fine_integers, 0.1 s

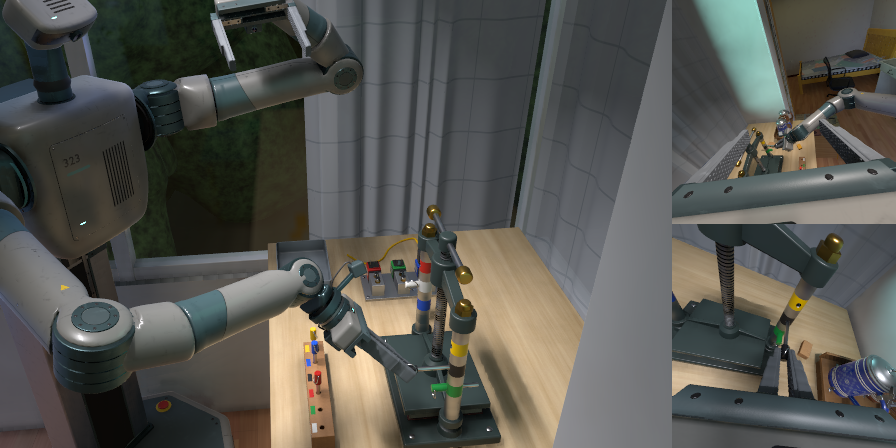R 784 33 965, 69 25 -68, 55 -80 26, 12. L 428 184 1447, 69 -61 -40, -69 -72 -9, 128. Camera 1070 -727 1756, -42 75 -52, 88 48 -1
78357,3251,96463,26997,9983,12562,1249,42796,18383,144651,21812,-9441,14866,12800

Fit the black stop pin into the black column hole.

78990,3637,96537,26937,10065,12680,19,42802,18348,144652,21811,-9456,14874,12800
